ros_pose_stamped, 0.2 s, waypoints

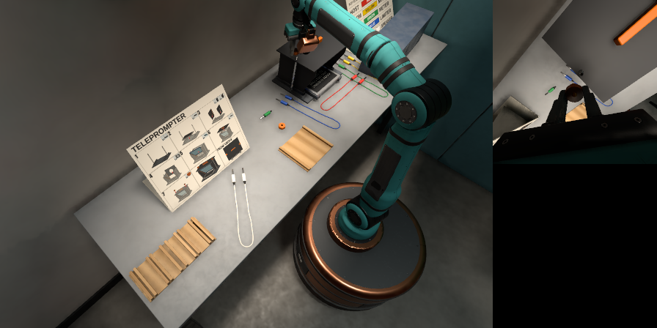R 613 -275 254, 1 0 -100, -65 -76 -1, 29. Base. Camera 216 742 1058, 29 -46 -84, -85 -53 0
pose: {position: {x: 0.6129, y: -0.2753, z: 0.2536}, orientation: {x: -0.938, y: 0.347, z: -0.002, w: 0.002}}
gripper: {position: 0.0289}
base: {forward: 0.0000, left: 0.0000, turn_left: 0.000}

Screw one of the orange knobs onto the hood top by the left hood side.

pose: {position: {x: 0.6156, y: -0.3020, z: 0.2696}, orientation: {x: -0.937, y: 0.350, z: 0.000, w: 0.002}}
gripper: {position: 0.0194}
base: {forward: -0.0001, left: 0.0007, turn_left: 0.000}
